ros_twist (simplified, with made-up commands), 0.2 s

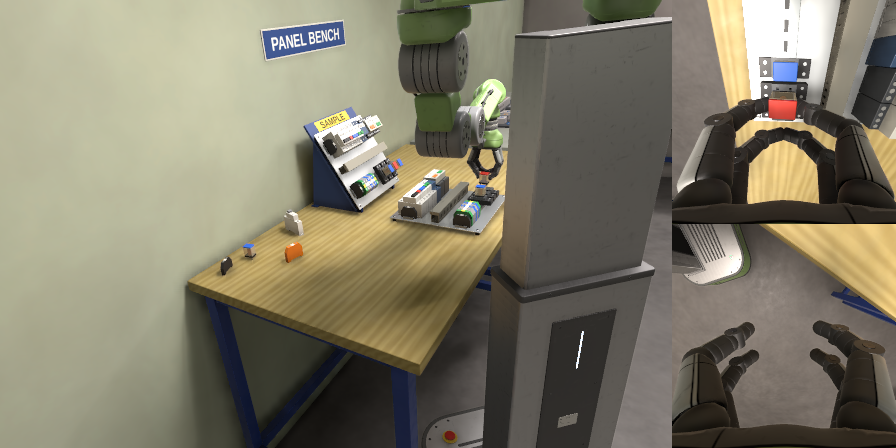R 419 -401 130, 0 0 -100, 97 -25 0, 64, tips 19 -40 146, 18 40 146, -18 40 146, -18 -40 146. L 491 -150 106, -1 1 -100, 70 72 0, 20, tips 18 16 145, 18 -20 146, -18 -4 140, -18 4 141. Base. Camera -764 546 614, 90 -13 -42, -19 -98 -10

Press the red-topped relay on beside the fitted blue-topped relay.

right_twist: {linear: {x: 0.000, y: 0.000, z: 0.000}, angular: {x: 0.00, y: 0.00, z: 0.00}}
right_gripper: {position: 0.064}
right_thumb: {thumb_x: 0.000, thumb_y: 0.000, thumb_z: 0.000}
right_index: {index_x: 0.000, index_y: 0.000, index_z: 0.000}
right_middle: {middle_x: 0.000, middle_y: 0.000, middle_z: 0.000}
right_ring: {ring_x: 0.000, ring_y: 0.000, ring_z: 0.000}
left_twist: {linear: {x: -0.001, y: -0.012, z: -0.053}, angular: {x: 0.00, y: 0.00, z: 0.00}}
left_gripper: {position: 0.005}
left_thumb: {thumb_x: 0.000, thumb_y: 0.000, thumb_z: 0.000}
left_index: {index_x: 0.000, index_y: 0.004, index_z: -0.005}
left_middle: {middle_x: 0.000, middle_y: 0.000, middle_z: 0.000}
left_ring: {ring_x: 0.000, ring_y: 0.000, ring_z: 0.000}
cmd_vel: {linear: {x: 0.000, y: 0.000}, angular: {z: 0.00}}
